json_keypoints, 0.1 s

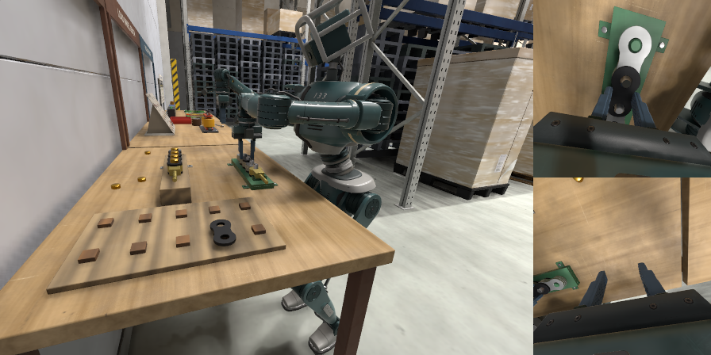R 301 -451 164, 1 1 -100, -19 -98 -1, 55. L 305 -132 62, -1 0 -100, -99 14 1, 34. Base. Camera 674 740 307, -44 -83 -33, -89 46 4
{"right": {"points": [299.6, -452.3, 283.8, 308.0, -414.2, 164.2, 293.3, -488.3, 163.4]}, "left": {"points": [305.2, -132.2, 182.2, 277.7, -127.9, 62.4, 331.4, -135.7, 62.0]}, "base": [0.0, 0.0, 0.000]}

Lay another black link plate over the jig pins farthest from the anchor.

{"right": {"points": [299.3, -452.2, 283.7, 307.8, -414.1, 164.1, 293.1, -488.2, 163.3]}, "left": {"points": [305.3, -132.3, 180.5, 294.7, -130.2, 60.5, 314.5, -133.1, 60.4]}, "base": [-0.1, -0.1, 0.000]}
